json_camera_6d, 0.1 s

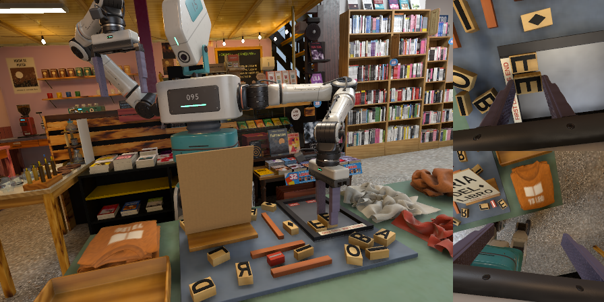R -320 -187 732, 8 98 20, -98 4 20, 128. L 309 199 721, 8 98 21, -21 -18 96, 50. Base. Camera 423, -8 -98 -20
{"right": {"position": [-0.320, -0.187, 0.732], "rotation": [-0.190, 0.213, -0.958, -0.978, 0.039, 0.203], "gripper": 0.128}, "left": {"position": [0.309, 0.199, 0.721], "rotation": [-0.974, 0.121, -0.190, -0.211, -0.184, 0.960], "gripper": 0.050}, "base": [0.000, 0.000, 0.000]}

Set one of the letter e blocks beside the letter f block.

{"right": {"position": [-0.320, -0.186, 0.732], "rotation": [-0.190, 0.214, -0.958, -0.978, 0.039, 0.203], "gripper": 0.128}, "left": {"position": [0.308, 0.214, 0.721], "rotation": [-0.974, 0.119, -0.191, -0.211, -0.181, 0.961], "gripper": 0.045}, "base": [0.000, 0.000, 0.000]}
